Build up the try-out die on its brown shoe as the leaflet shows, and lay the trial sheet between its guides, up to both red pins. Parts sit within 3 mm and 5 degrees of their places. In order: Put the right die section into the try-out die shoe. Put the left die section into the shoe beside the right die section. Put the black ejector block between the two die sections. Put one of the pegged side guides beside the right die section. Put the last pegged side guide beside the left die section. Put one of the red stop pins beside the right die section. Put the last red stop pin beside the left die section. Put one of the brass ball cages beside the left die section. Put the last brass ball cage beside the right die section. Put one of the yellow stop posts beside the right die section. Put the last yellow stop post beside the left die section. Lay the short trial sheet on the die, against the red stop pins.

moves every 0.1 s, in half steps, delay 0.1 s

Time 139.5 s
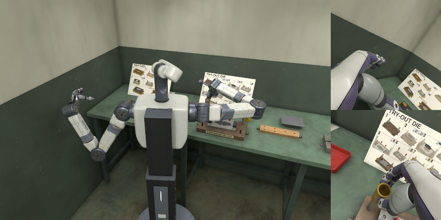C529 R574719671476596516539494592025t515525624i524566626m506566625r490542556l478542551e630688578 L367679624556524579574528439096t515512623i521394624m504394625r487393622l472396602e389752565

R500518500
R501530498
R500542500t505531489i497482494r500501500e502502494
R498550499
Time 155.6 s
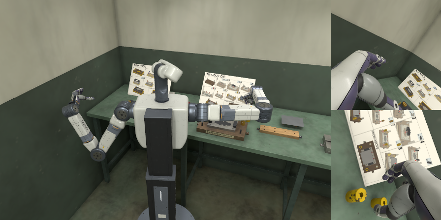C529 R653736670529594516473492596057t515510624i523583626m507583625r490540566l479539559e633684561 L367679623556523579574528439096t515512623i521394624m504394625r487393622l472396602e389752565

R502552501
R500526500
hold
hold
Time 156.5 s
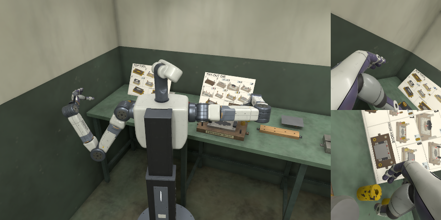C529 R654749671531594516470493595045t516519624i523579625m506580625r490540565l479539559e633686563 L367679623556523579574528439096t515512623i521394624m504394625r487393622l472396602e389752565

R498534499t499494501i500500501m500500501r500500501l500500501
R500526500
Rt500489501
R500504500t500496500i500501500
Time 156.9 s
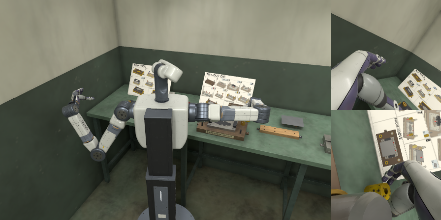C529 R654755671531594516470494595047t515516625i523579626m506579625r490540566l478539560e632688564 L367679623556523579574528439096t515512623i521394624m504394625r487393622l472396602e389752565

R500500500
hold
Rt500506500i500495500m500495500
hold
Rt500506500i500494500m500495500
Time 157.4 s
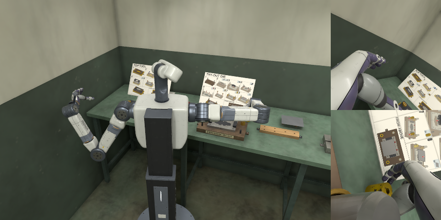C529 R654756671531594516470493595048t515515625i523578626m506578626r490540566l478539560e632688564 L367679623556523579574528439096t515512623i521394624m504394625r487393622l472396602e389752565

Rt500505500i500493500m500495500
Rt500505500i500493500m500495500
Rt500505500i500493500m500495500
Rt500505500i500498500m500495500
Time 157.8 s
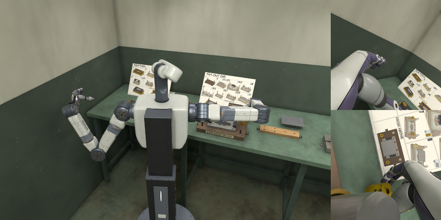C529 R654756671531594516470493595033t515522625i523570626m506571626r490540566l478539560e632688564 L367679623556523579574528439096t515512623i521394624m504394625r487393622l472396602e389752565

Rt500506499i500495499m500497499
Rt501518495i499489497m500493497r500500498l501500498
Rt502524493i498486496m500490496r500500497
R500498500t502522493i498486496r500500497l501500497
R500482500t503523493i498485496m500489496r500500497
R500460500r500500497l501500497
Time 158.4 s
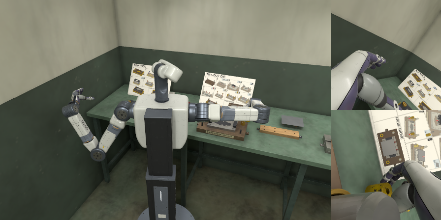C529 R654756671531594516470494595028t515525624i524568626m506568625r490540564l479539558e632688564 L367679623556523579574528439096t515512623i521394624m504394625r487393622l472396602e389752565

R498430499t502524493i498484496m499488496r500500497
R495406497t502528491i498483495m499487495r500500497l500500498
R494392491503496499500t503531489i497482494m499486495r500501497l500500498
R491392482500494500500t503533488i497481493l500501498
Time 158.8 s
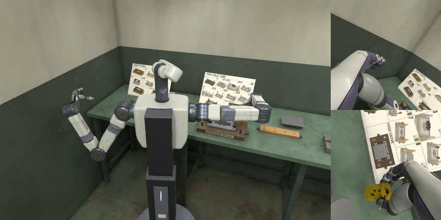C529 R654743671531594516470493595028t515524625i524568626m506567625r490540560l479539554e633685561 L367679624556524579574528439096t515512623i521394624m504394625r487393622l472396602e389752565

R484400470500490500500i497481494r500501498l500501498
R477404458500484500500
R469416441500478500500
R460432426499474502500t503532488r500501499l500501499e491468430
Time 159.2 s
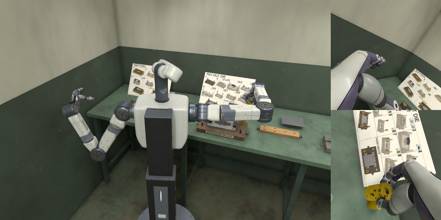C529 R650720663530593520461493592028t515525625i524568626m506567625r490541557l479540552e633676550 L367679624556524579574528439096t515512623i521394624m504394625r487393622l472396602e389752565

R456454414499470502500e486470423
R453472409499466502500e480472417
R450490405499464502500m500486494r499501499l500501499e476478417
R449502404499464502500
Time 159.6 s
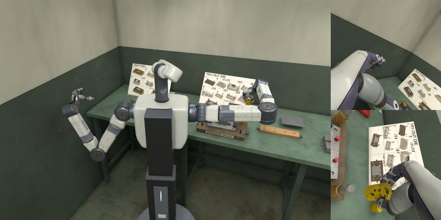C529 R640711645525594525441494581027t515525624i524568626m506567625r490542556l478541551e629671533 L367679623556524579574528439096t515512623i521394624m504394625r487393622l472396602e389752565

R452516406499466502500
R454530410499466502500
R458548419501470503500
R464566431499474502500
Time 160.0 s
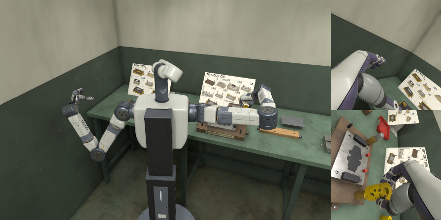C529 R632715628519594530425494566027t515525624i524568626m506567625r490542556l478542551e624669521 L367679623556524579574528439096t515512623i521394624m504394625r487393622l472396602e389752565

R474580449499480502500
R484582470499488502500
R491570484
R496548495500498500500
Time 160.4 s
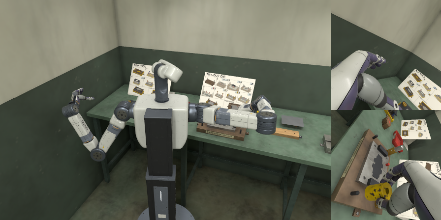C529 R626733617513594532416493554027t515525624i524568626m506567625r490542556l478542550e620671515 L367679623556524579574528439096t515512623i521394624m504394625r487393622l472396602e389752565

R498522499
hold
hold
hold
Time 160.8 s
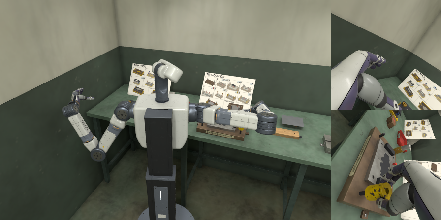C529 R625738617513594533416493554027t515525624i524568626m506567625r490542556l478542550e621672515 L367679623556524579574528439096t515512623i521394624m504394625r487393622l472396602e389752565

hold
R500500500494500501500
R499504502492500502500
R499506502494500501500
R499506502497500501500
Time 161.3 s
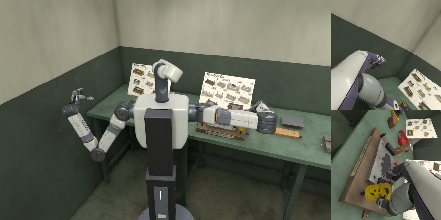C529 R625738617512595529416494554027t515525624i524568626m506567625r490542556l478542550e622672517 L367679623556524579574528439096t515512623i521394624m504394625r487393622l472396602e389752565

R500506500
R500508500
R499512497
R498516499
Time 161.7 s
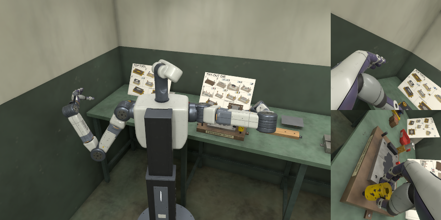C529 R625741617512595528416495554027t515525624i524568626m506567625r490542556l478542550e622672518 L367679623556524579574528439096t515512623i521394624m504394625r487393622l472396602e389752565

R498518499
R500520500
R500518500
R498514499
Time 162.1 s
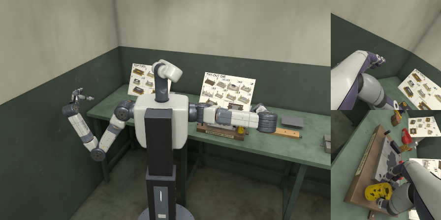C529 R625745617512595528416495554027t515525624i524568626m506567625r490542556l478542550e623673519 L367679623556524579574528439096t515512623i521394624m504394625r487393622l472396602e389752565

R498508499
hold
hold
hold
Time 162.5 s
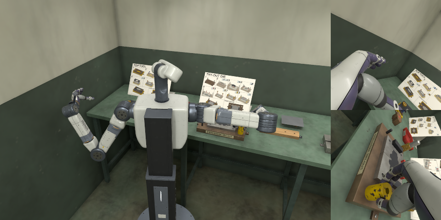C529 R625747617512595529416495554028t515524625i524568626m506567625r490542556l478542550e623673519 L367679623556523579574528439096t515512623i521394624m504394625r487393622l472396602e389752565

R500502500t501517496i499490498m500493498
Rt499500500i500499500m500499500
Rt500498500i500502500m500502500
Rt500496500i500504500m500504500
Rt500492499i499511499m500510499r500499502l500499501
Rt500489500i499512499m500514500r500498506l501498505
Rt500493500i500508499m500508500r500500505l500499504
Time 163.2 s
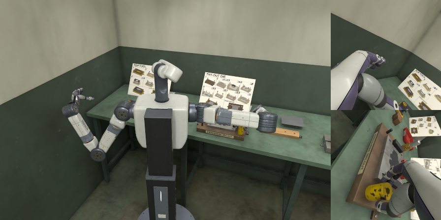C529 R625747617512595528416495554043t515517624i524576626m506575625r490542557l478541551e623673519 L367679623556523579574528439096t515512623i521394624m504394625r487393622l472396602e389752565

Rt500498500i500502500r500500503l501499506
Rr500500502
Ri500499500r500500502l501499503
Rr500500502
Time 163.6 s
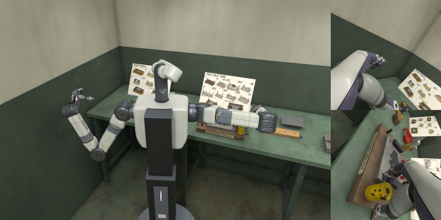C529 R625747617512595528416495554052t515513624i523581626m506581625r490541563l479540558e623673519 L367679623556523579574528439096t515512623i521394624m504394625r487393622l472396602e389752565

Rr500500502l500500501
Rr500500502l500500501
hold
Rr500500501
R500490500t500497500i500503500m500503500r500499501
R500472500
R500448500
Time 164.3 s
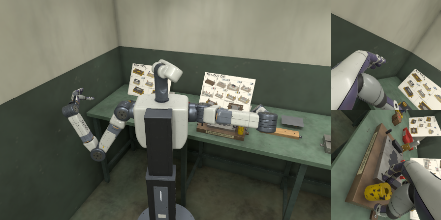C529 R625744617512595529416495554056t515511624i524582625m506583625r490540566l478539559e623672519 L367679623556524579574528439096t515512623i521394624m504394625r487393622l472396602e389752565

R498428499
R508418510500504500500
R523422530500514500500
R540440553500524500500
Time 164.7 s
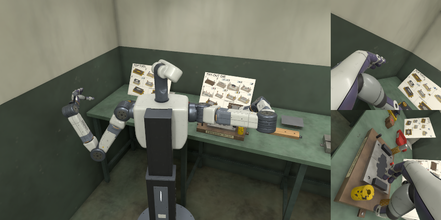C529 R627728619514595528418495557058t515510624i524583625m506583625r490540566l478539559e622670518 L367679623556523580574528439096t515512623i521394624m504394625r487393622l472396602e389752565

R553462571501530498500
R561480579502534497500
R563490582502536497500
R562494580502536497500
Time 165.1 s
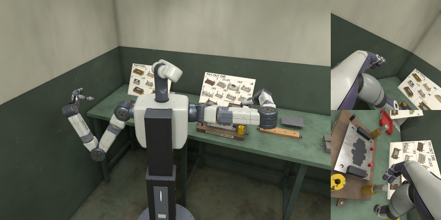C529 R638723633520595525432495573058t515510624i524583625m506583625r490540566l478539559e626670526 L367679623556523579574528439096t515512623i521394624m504394625r487393622l472396602e389752565

R562498580502538497500
R561500581503538495500
R563500582503538495500
R563502582503536495500
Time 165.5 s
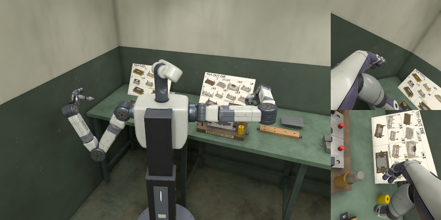C529 R651722650528594520454495589058t515510624i524583625m506583625r490540566l478539559e631673540 L367679623556523579574528439096t515512623i521394624m504394625r487393622l472396602e389752565

R563504582502536497500
R563510582502536497500
R564518581503536495500
R561532579503536495500
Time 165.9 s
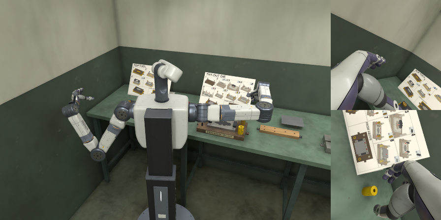C529 R666724669534593512482494598058t515510624i524583625m506583625r490540566l478539559e633683562 L367679623556523579574528439096t515512623i521394624m504394625r487393622l472396602e389752565

R557548574502534494500
R547564563501528496500e483532580
R533576544501520496500e485524562
R521572526501512496500
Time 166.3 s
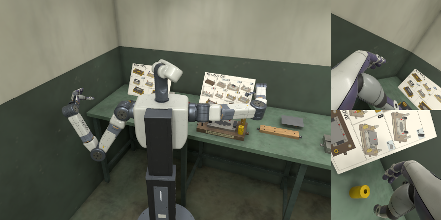C529 R676737682537593505502494600058t515510624i524583625m506584625r490540566l478539559e630690579 L367679624556524579574528439096t515512623i521394624m504394625r487393622l472396602e389752565

R511560509
R503538502
R503516499501500498500
R500504500
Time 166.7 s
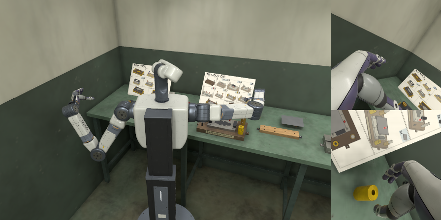C529 R678745683538592505504493600058t515510624i524583625m506584625r490540566l478539559e629693582 L367679623556523579574528439096t515512623i521394624m504394625r487393622l472396602e389752565

hold
hold
R500512500t500504500i500498500m500499500
R498524499t501514499i500494500m500494499r500500498l501500499
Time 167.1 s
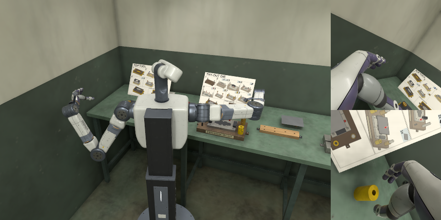C529 R678746683538592505504493600057t515511624i523583625m506583625r490540566l478539559e629693582 L367679623556523579574528439096t515512623i521394624m504394625r487393622l472396602e389752565

R498534499t500505500i500498500m500498500r501500500l501500500
R500538500t501515498i500492499m500492499r500500498l500500498
R500536500t500495501i500501500m500500501r500500501l500500501
R500528500i500501500
